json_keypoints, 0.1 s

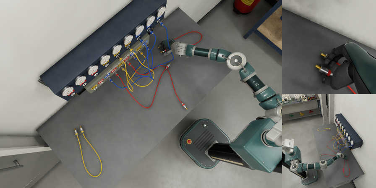R 797 -129 18, 7 9 -99, 95 -30 4, 25, tips 15 27 124, 24 67 125, 6 66 124, -10 40 66, -21 39 59. Base. Camera 458 426 1322, 16 -15 -97, -69 -72 0
{"arm": {"points": [788.5, -139.1, 137.6, 775.3, -121.7, 17.5, 817.9, -135.3, 19.2], "thumb": [15.4, 26.6, 124.1], "index": [23.6, 66.7, 125.0], "middle": [6.1, 66.1, 124.5], "ring": [-9.7, 40.4, 66.1], "little": [-21.0, 38.9, 59.3]}, "base": [0.0, 0.0, 0.000]}

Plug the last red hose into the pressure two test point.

{"arm": {"points": [786.2, -138.6, 127.5, 773.2, -121.0, 7.5, 815.6, -134.9, 9.1], "thumb": [15.4, 26.5, 124.0], "middle": [6.1, 66.7, 124.8], "ring": [-9.8, 40.6, 66.1], "little": [-20.7, 38.8, 59.3]}}
